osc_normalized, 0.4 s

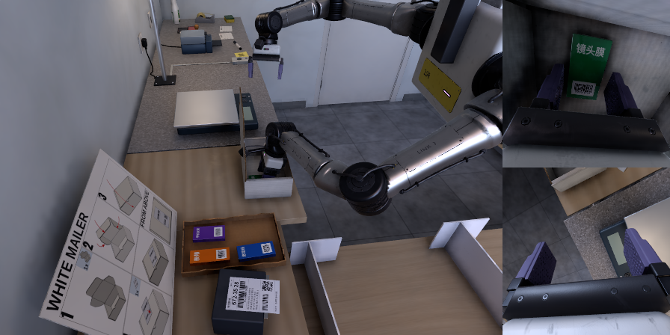R 558 -266 252, 6 42 -91, 99 -14 0, 94. L 564 28 29, 26 2 -97, 7 -100 0, 57. Camera 615 823 741, -1 -76 -65, -100 1 0

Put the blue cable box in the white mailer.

[0.000, 0.000, 0.000, 0.000, 0.000, 0.000, -1.00, -0.085, 0.019, 0.403, 0.000, 0.000, 0.000, -0.21]
